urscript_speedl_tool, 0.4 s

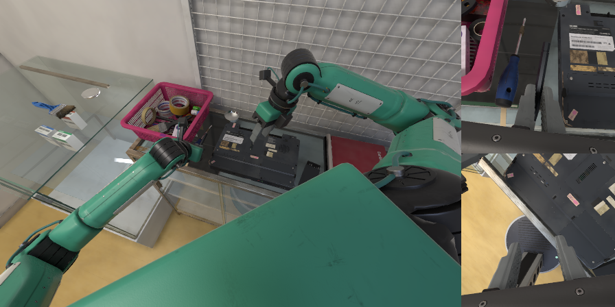R 90 404 358, -28 96 -1, 77 23 60, 43. L -128 546 422, 22 71 66, 92 6 -38, 8. Camera 644, 0 81 58, 100 0 0

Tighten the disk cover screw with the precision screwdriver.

speedl(in_tool([0.193, -0.068, 0.054, 0.47, -0.37, -0.30]), a=5) # right
rq_move(156) # right
speedl(in_tool([0.033, -0.013, -0.045, -0.20, 0.63, 0.03]), a=5) # left
rq_move(255) # left
